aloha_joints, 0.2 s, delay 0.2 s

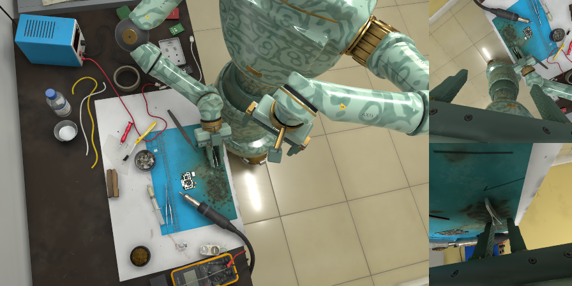R joints 72 21 -111 105 15 -54 -87, 449 55 18, 53 56 -63, -74 68 -2, 24. L joints 143 32 -109 102 161 -108 98, 438 135 403, 0 0 -100, 0 -100 0, 110. Torso joints 288. Camera 752 92 1129, -30 -7 -95, -53 84 11
[2.490, 0.552, -1.902, 1.773, 2.815, -1.892, 1.714, 1.00, 1.251, 0.365, -1.936, 1.837, 0.263, -0.940, -1.523, 0.21, 0.288]

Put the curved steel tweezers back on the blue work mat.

[2.491, 0.552, -1.902, 1.773, 2.816, -1.893, 1.715, 1.00, 1.270, 0.376, -1.931, 1.876, 0.298, -0.972, -1.522, 0.21, 0.288]
